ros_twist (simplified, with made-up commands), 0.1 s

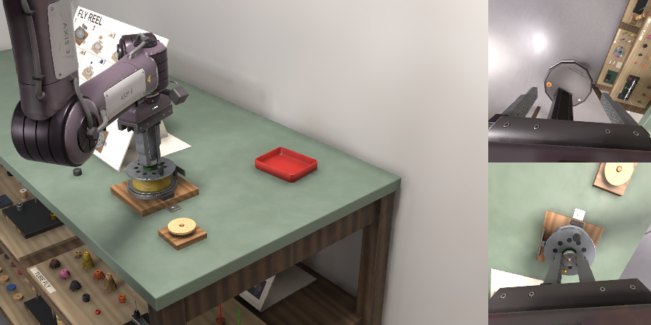R 361 -414 87, 0 0 -100, -58 81 0, 23. L 272 142 191, 0 0 -100, 42 -91 0, 110. Base. Camera -707 -124 623, 81 -37 -45, -43 -90 -2

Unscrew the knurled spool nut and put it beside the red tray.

right_twist: {linear: {x: 0.000, y: 0.000, z: 0.000}, angular: {x: 0.00, y: -0.01, z: 2.03}}
right_gripper: {position: 0.009}
left_twist: {linear: {x: 0.000, y: 0.000, z: 0.000}, angular: {x: 0.00, y: 0.00, z: 0.00}}
left_gripper: {position: 0.110}
cmd_vel: {linear: {x: 0.000, y: 0.000}, angular: {z: 0.00}}
